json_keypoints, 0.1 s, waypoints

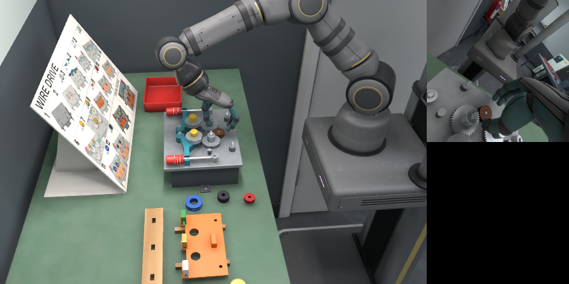R 427 14 929, 1 1 -100, -96 27 0, 35, tips 13 15 104, 20 63 105, 6 63 106. Base. Camera 507 832 1583, -6 -75 -66, -100 8 0
{"arm": {"points": [425.8, 12.4, 1048.5, 453.1, 6.5, 928.6, 400.1, 21.2, 928.5], "thumb": [12.9, 15.4, 104.3], "index": [20.1, 63.0, 105.2], "middle": [5.6, 63.2, 105.6]}, "base": [0.0, 0.0, 0.000]}

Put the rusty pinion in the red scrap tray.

{"arm": {"points": [428.6, 13.9, 1024.1, 455.9, 12.8, 904.1, 400.9, 15.6, 904.2], "thumb": [12.8, 15.7, 104.2], "index": [20.1, 62.6, 105.5], "middle": [5.6, 63.3, 105.6]}, "base": [-0.6, 0.2, -0.001]}
